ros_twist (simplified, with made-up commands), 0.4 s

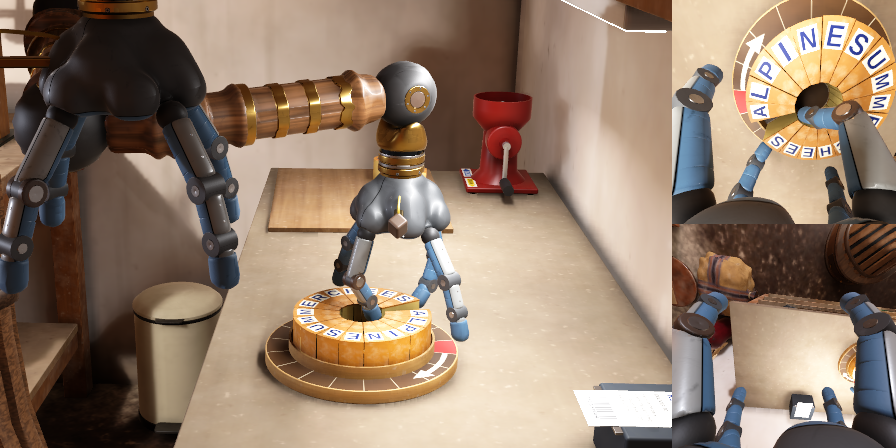R 757 -201 310, 0 0 -100, 0 100 0, 195, tips 0 -110 179, 109 0 179, 0 109 179, -109 0 179. L 664 308 65, 0 0 -100, -18 -98 0, 61, tips 0 41 179, 116 0 177, 0 -40 179, -117 0 176. Base. Camera 1370 -680 573, -60 73 -31, 77 64 1

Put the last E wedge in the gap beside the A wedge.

right_twist: {linear: {x: 0.000, y: 0.000, z: 0.000}, angular: {x: 0.00, y: 0.00, z: 0.00}}
right_gripper: {position: 0.195}
right_thumb: {thumb_x: 0.000, thumb_y: 0.000, thumb_z: 0.000}
right_index: {index_x: 0.000, index_y: 0.000, index_z: 0.000}
right_middle: {middle_x: 0.000, middle_y: 0.000, middle_z: 0.000}
right_ring: {ring_x: 0.000, ring_y: 0.000, ring_z: 0.000}
left_twist: {linear: {x: 0.000, y: 0.000, z: 0.000}, angular: {x: 0.00, y: 0.00, z: 0.00}}
left_gripper: {position: 0.068}
left_thumb: {thumb_x: 0.000, thumb_y: 0.006, thumb_z: 0.000}
left_index: {index_x: 0.064, index_y: 0.000, index_z: -0.038}
left_middle: {middle_x: 0.000, middle_y: -0.008, middle_z: 0.000}
left_ring: {ring_x: -0.055, ring_y: 0.000, ring_z: -0.035}
cmd_vel: {linear: {x: 0.000, y: 0.000}, angular: {z: 0.000}}
